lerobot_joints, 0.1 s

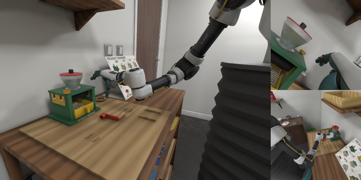R joints -13 33 92 -51 -67 95, 374 -573 125, 22 -64 -73, 32 -66 68, 96, tips 15 -13 123, 24 106 124, 6 107 126, -10 40 66, -21 39 59. Torso joints 449. Base. Camera 572 45 303, -53 -79 -29, -83 55 2
{"j1.pos": -12.6, "j2.pos": 33.2, "j3.pos": 91.6, "j4.pos": -50.8, "j5.pos": -67.3, "j6.pos": 94.7, "grip.pos": 100, "thumb_x.pos": 14.7, "thumb_y.pos": -12.7, "thumb_z.pos": 122.8, "index_x.pos": 23.5, "index_y.pos": 105.8, "index_z.pos": 124.1, "middle_x.pos": 6.0, "middle_y.pos": 106.5, "middle_z.pos": 125.5, "ring_x.pos": -9.9, "ring_y.pos": 40.3, "ring_z.pos": 66.4, "little_x.pos": -21.4, "little_y.pos": 39.3, "little_z.pos": 59.2, "t1.pos": 448.5, "forward.pos": 0.0, "left.pos": 0.0, "turn_left.pos": 0.0}

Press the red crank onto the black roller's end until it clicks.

{"j1.pos": -13.0, "j2.pos": 32.9, "j3.pos": 94.3, "j4.pos": -48.2, "j5.pos": -68.7, "j6.pos": 91.8, "grip.pos": 86, "thumb_x.pos": 14.7, "thumb_y.pos": -0.7, "thumb_z.pos": 124.8, "index_x.pos": 23.5, "index_y.pos": 89.9, "index_z.pos": 126.1, "middle_x.pos": 6.0, "middle_y.pos": 94.5, "middle_z.pos": 125.5, "ring_x.pos": -10.0, "ring_y.pos": 40.7, "ring_z.pos": 66.0, "little_x.pos": -21.0, "little_y.pos": 39.4, "little_z.pos": 58.6, "t1.pos": 448.5, "forward.pos": 0.2, "left.pos": 0.0, "turn_left.pos": 0.0}
